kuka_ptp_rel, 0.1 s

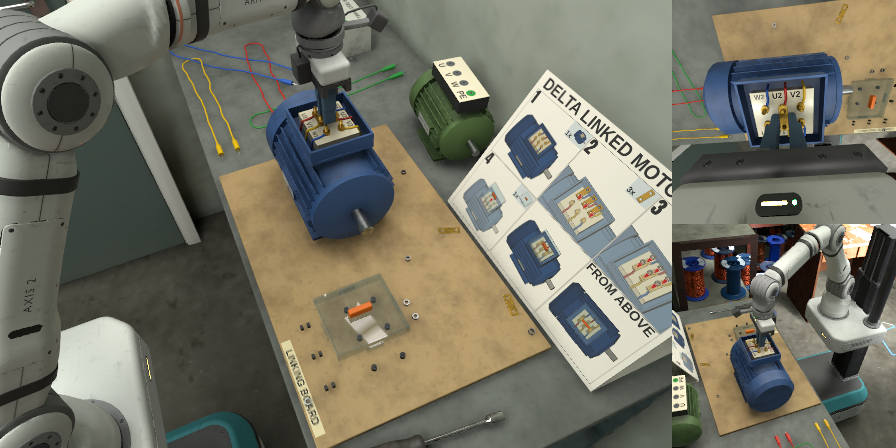R joints -29 30 74 0 75 30, 586 299 241, 1 1 -100, -1 -100 -1, 12. Torso joints 402. Base. Camera 374 -309 754, 21 59 -78, 92 -39 -5

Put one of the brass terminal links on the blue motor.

PTP_REL {A1 0.00, A2 0.01, A3 0.16, A4 0.00, A5 -0.17, A6 -0.01}
GRIP(0.1)
